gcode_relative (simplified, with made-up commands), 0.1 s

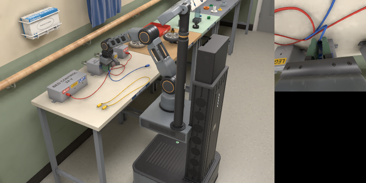R 571 -25 50, 17 -1 -98, 1 100 0, 15. Base. Camera -596 1437 1052, 45 -71 -54, -85 -52 -2

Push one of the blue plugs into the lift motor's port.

G91 G1 X4.6 Y0.5 Z0.2 A0.0 B0.0 C0.0 S0.4
